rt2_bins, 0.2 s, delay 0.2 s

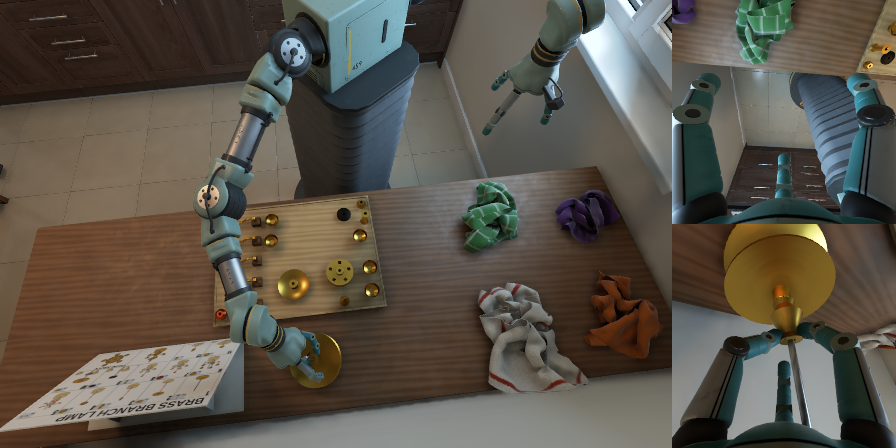R 565 -614 114, 54 15 -83, 39 83 40, 37, tips 0 -10 147, 22 13 148, -39 23 147. L 471 113 397, 0 0 -100, 0 -100 0, 142, tips 0 82 147, 71 -41 147, -71 -41 147. Base. Camera 623 -553 1010, -31 24 -92, 66 75 -2

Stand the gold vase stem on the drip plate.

0 128 128 128 128 128 128 179 128 119 130 141 135 130 128 128 128 128 128 128 128 128 128 0 128 128 128 128 128 128 128 128 128 128 128 128
